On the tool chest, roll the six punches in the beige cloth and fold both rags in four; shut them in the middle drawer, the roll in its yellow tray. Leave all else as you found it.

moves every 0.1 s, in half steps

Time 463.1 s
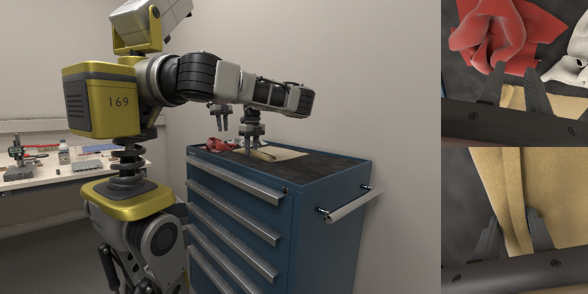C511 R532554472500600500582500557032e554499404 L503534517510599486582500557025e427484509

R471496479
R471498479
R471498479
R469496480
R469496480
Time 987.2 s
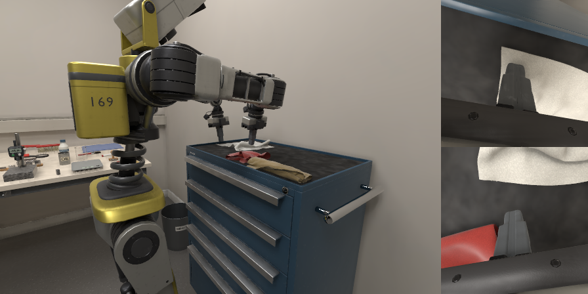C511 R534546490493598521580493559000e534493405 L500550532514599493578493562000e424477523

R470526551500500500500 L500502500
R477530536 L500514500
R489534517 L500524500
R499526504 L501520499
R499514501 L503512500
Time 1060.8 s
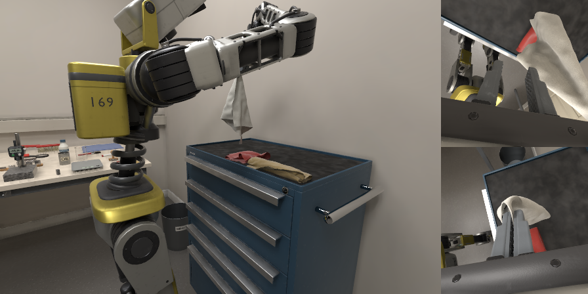C511 R521467475469580552586500552002e542459384 L495481508519593468585468457031e418457518

R506446500481496488500 L482518519483468503500
R503460500484498490500 L482520519483468503500
R503482500 L482518522486466503500
R500496500 L482518522486466503500
R501500499 L483518520486468503500e465514502
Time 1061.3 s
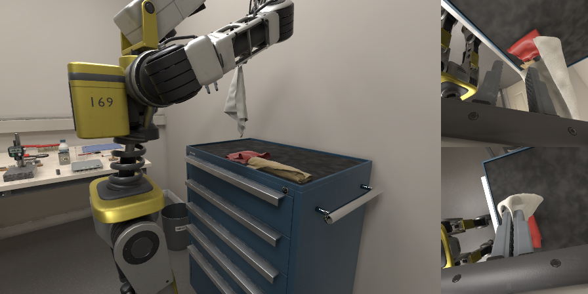C511 R522459475473587542585500553002e533451392 L490486514527588462594467491031e409463520

L488514516487476502500
L493506507
L499502501499498501500
hold
hold
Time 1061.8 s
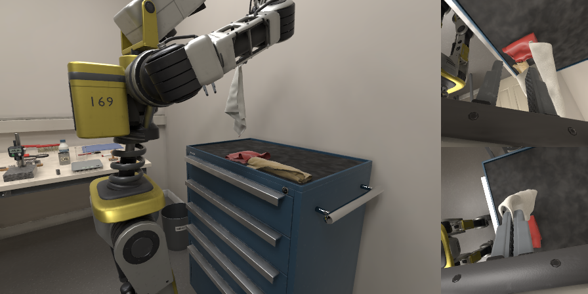C511 R522459475473587542585500553002e533451392 L488488516530587460595468503031e406464520

hold
hold
L499498501
hold
hold
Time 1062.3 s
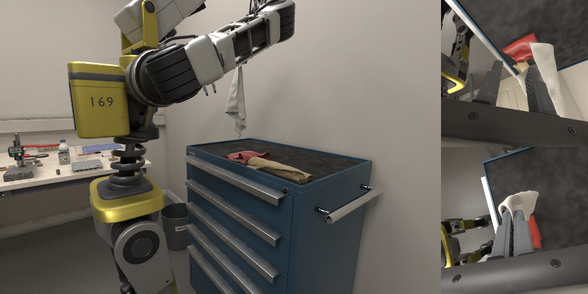C511 R522459475473586542585500553002e533451392 L488487516530587460595468503031e406464520

hold
hold
hold
hold
hold
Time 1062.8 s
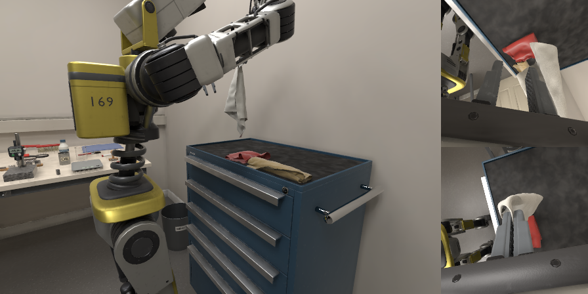C511 R522459475473586542585500553002e533451392 L488487516530587460595468503031e406464520

hold
hold
hold
hold
hold
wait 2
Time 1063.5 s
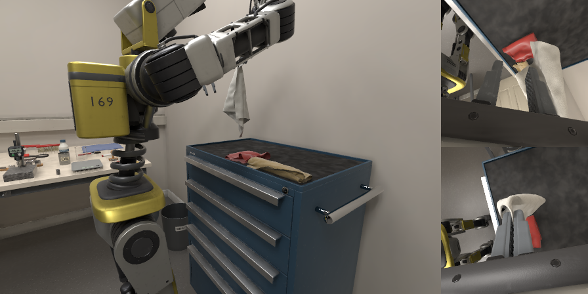C511 R522459475473587542585500553002e533451392 L488487516530587460595468503031e406464520

R503500506500510500500 L507510490489488497500
R506500508500520500500 L515520479477478495500
R507500510500524500500 L517522477473474493500
R507498510501526499500 L517520477473474493500
R507498510501526499500 L518522476474476495500
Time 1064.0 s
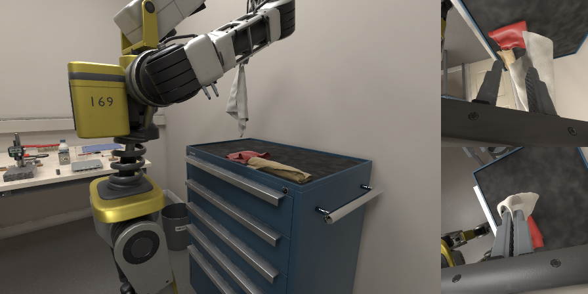C511 R524459478482586547593500536002e533449391 L492492510543576451590467528031e401469520

R507500510500526500500 L518522476474476495500
R507502510500526500500 L518520478473474493500
R507500510500526500500 L518520481473474493500
R509498508500526500500 L517520480473476493500
R507500510500526500500 L518522478474476495500
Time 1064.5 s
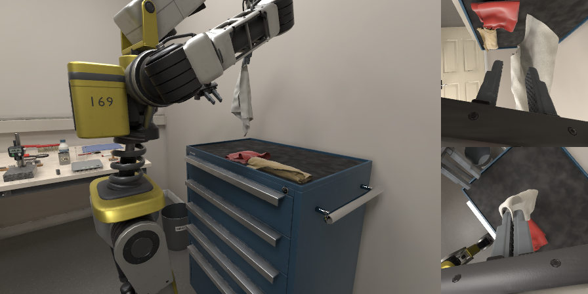C511 R526459480494586550599500512002e532447390 L497498505559560446579473556031e395476520

R507500510500526500500 L518522478474474495500
R509500508500526500500 L518520481473474493500
R509500508500526500500 L517520483473476493500
R506500508500524500500 L517522483474476495500
R507500510500524500500 L518522481474474495500
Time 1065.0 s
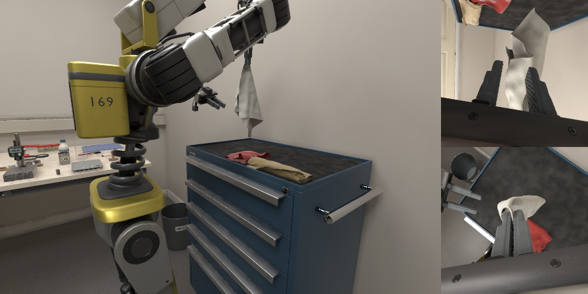C511 R528459483506587550599500488002e529445391 L502504499574544449562486578031e390481519

R509500508500526500500 L518520481473474493500
R507498507500526500500 L517520480473476493500
R507500507501524499500 L515520484476478496500
R504500504501516499500 L508512491486486497500
L503504497
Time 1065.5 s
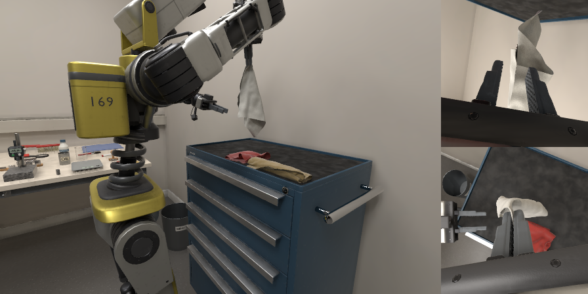C511 R529459484516586548595500469002e526443393 L505508496584531456546500589031e387484518

hold
L500500500500500500500
hold
hold
hold
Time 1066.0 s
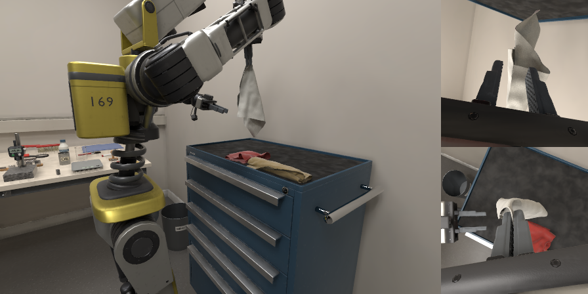C511 R529459484516586548595500470002e526442393 L505508496584531456546500589031e387484518

hold
hold
hold
hold
hold
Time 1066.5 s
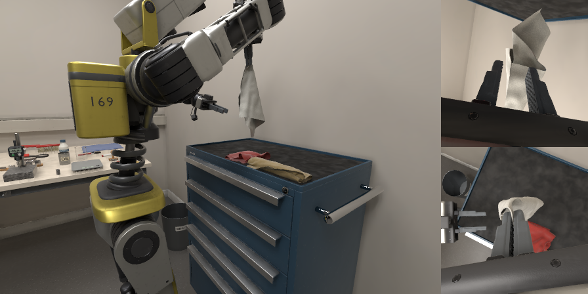C511 R529459484516586548595500470002e526442393 L505508496584531456546500589031e387484518

hold
hold
hold
hold
hold
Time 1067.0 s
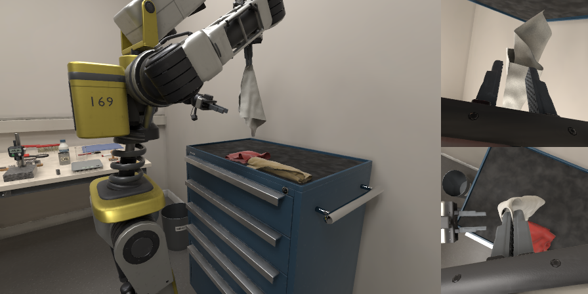C511 R529459484516586548595500470002e526442393 L505508496584531456546500589031e387484518

hold
hold
hold
hold
hold
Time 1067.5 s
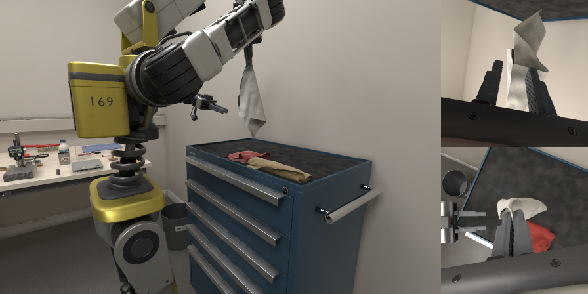C511 R529459484516586548595500470002e526442393 L505508496584531456546500589031e387484518

hold
hold
hold
hold
hold
hold
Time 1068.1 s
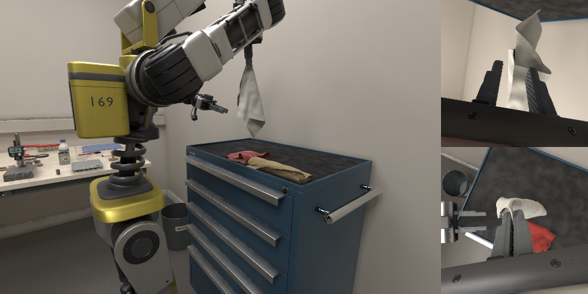C511 R529459484516586548595500470002e526442393 L505508496584531456546500589031e387484518

hold
hold
hold
hold
hold
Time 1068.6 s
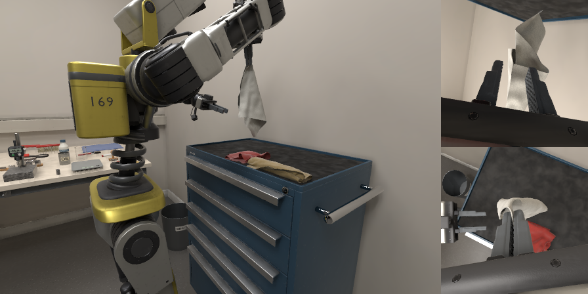C511 R529459484516586548595500470002e526442393 L505508496584531456546500589031e387484518

hold
hold
hold
hold
hold
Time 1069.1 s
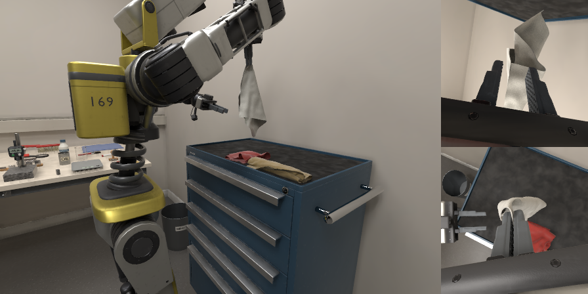C511 R529459484516586548595500470002e526442393 L505508496584531456546500589031e387484518

hold
hold
hold
hold
hold
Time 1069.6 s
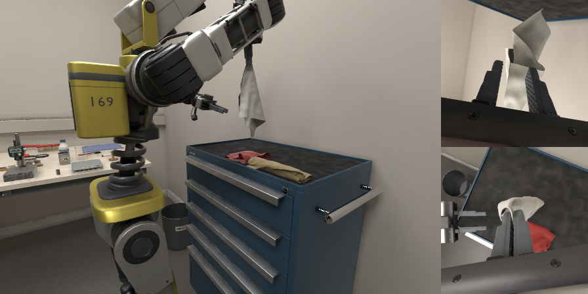C511 R529459484516586548595500470002e526442393 L505508496584531456546500589031e387484518

hold
hold
L515504490496508493500
L529510481491516486500
R501500501499500501500 L536512477490520485500
L535510478490520485500e555514517
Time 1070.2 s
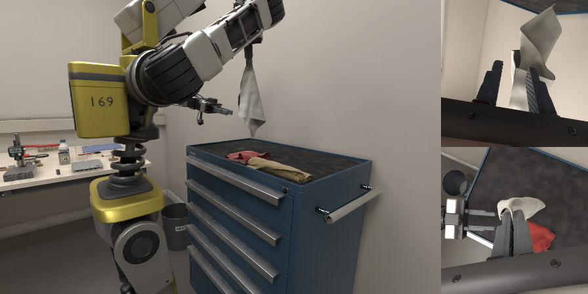C511 R530459484515587548595500470002e526442393 L511510491581521445556501583031e394486521

L534510480490520485500e557514513
L534510480490518485500
L531506480
L525504480499504496500
L522502480
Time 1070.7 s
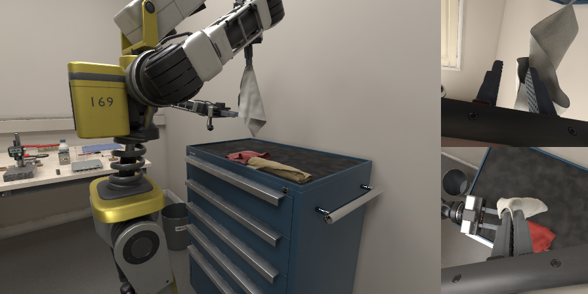C511 R529459484515587548595500470002e526443393 L519512486576510435565500576031e407490523

L522504480
L524504481
L521504481
L513502490
hold
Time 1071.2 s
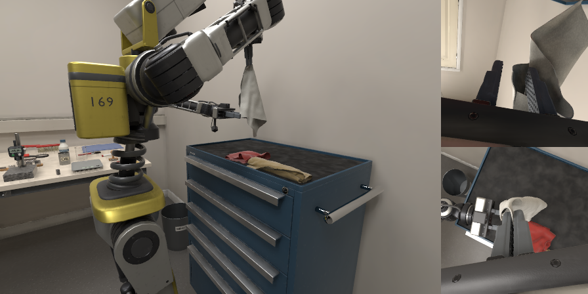C511 R530459484515587548595500470002e526443393 L524513482576510436565500576031e412491524

R500500500
hold
hold
hold
hold
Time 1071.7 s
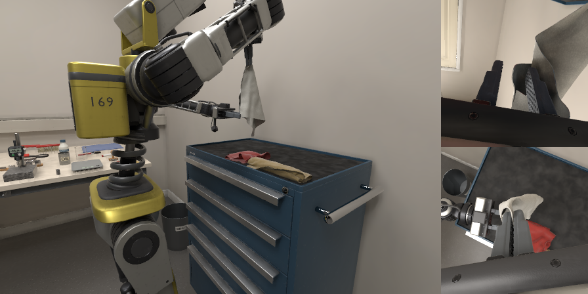C511 R530459484515587548595500470002e526443393 L524513482576510436565500576031e412491524

hold
L501500499
hold
hold
hold
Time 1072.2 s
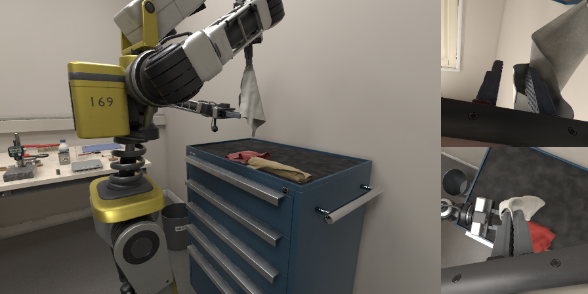C511 R530459484515587548595500470002e526443393 L524513482576510436565500576031e413491524

hold
L500500500500500500495
hold
L500500500500500500495
hold
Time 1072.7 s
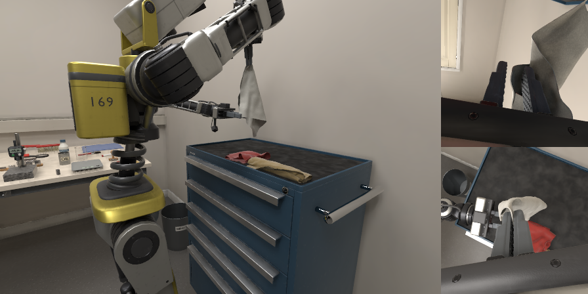C511 R530459484515587548595500470002e526443393 L524513482576510436565500576021e413491524

L500500500500500500495
hold
L500500500500500500495
hold
L500500500500500500497
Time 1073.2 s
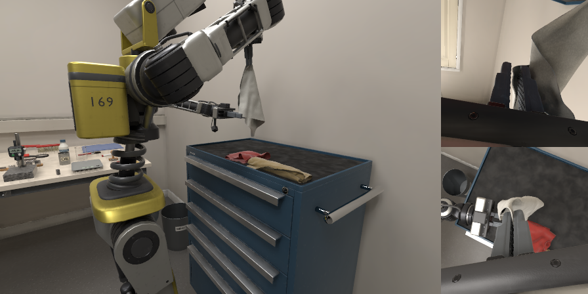C511 R530459484515587548595500470002e526443393 L524513482576510436565500576005e413491524

hold
L500500500500500500497
hold
hold
hold
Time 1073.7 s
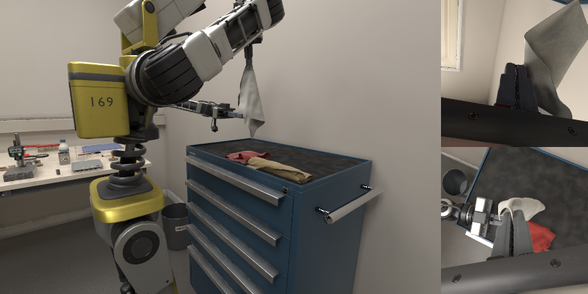C511 R530459484515587548595500470002e526443393 L524513482576510436565500576002e413491524

hold
L500500500500500500504
hold
hold
hold
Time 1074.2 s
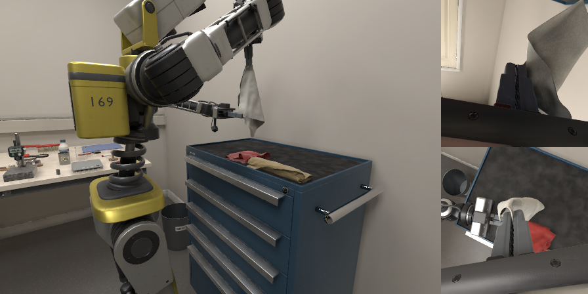C511 R530459484515587548595500470002e526443393 L524513482576510436565500576002e413491524

hold
hold
hold
hold
R499496496500512506500 L489494512506500506500
R498492493499524513500 L479488524510502510500
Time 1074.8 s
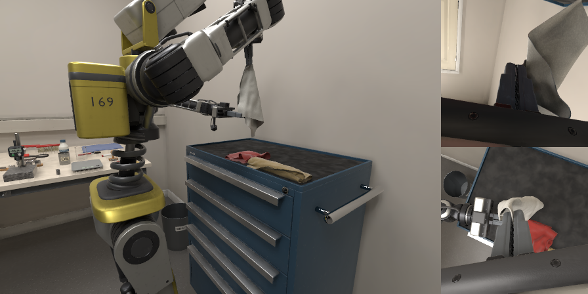C511 R530458484515587547593503464002e526442393 L523512484575514436565500576002e412490524

R497492492499530518500 L475484529513502513500
R498494493499530518500 L475486529513502513500
R500494492497530517500 L476486527514502511500
R497494492497530517500 L476484527513504510500
R497496494499530516500 L476482527512504511500
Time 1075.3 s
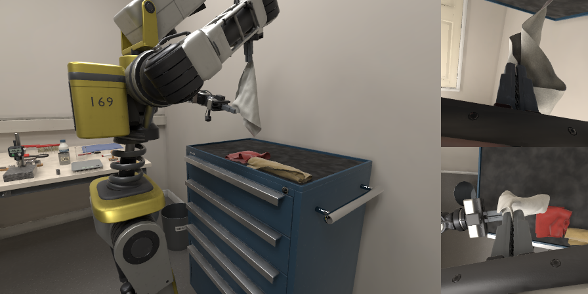C511 R529457482513590541578517440002e523441395 L516508491572529437567497574002e406481523

R498498493499530516500 L476484527513502513500e483468495
R498500493499530518500 L476484524514502511500
R497500492499528518500 L476482524514502511500
R497502494497528517500 L478482526512502511500
R497504494497530517500 L478482526512502511500
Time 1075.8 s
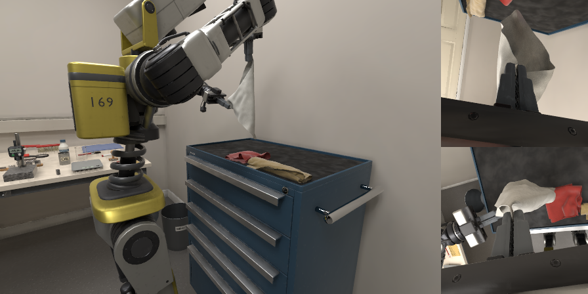C511 R528457480509592537555527421002e522440396 L510503498567544440568496573002e402475522

R497504494497530517500 L478482526514504511500
R497504494500530517500 L479482524514504511500
R496506496500530517500 L479482522512504511500
R496508496497528517500 L479482522512502511500
R496510496497528517500 L479482524514502511500
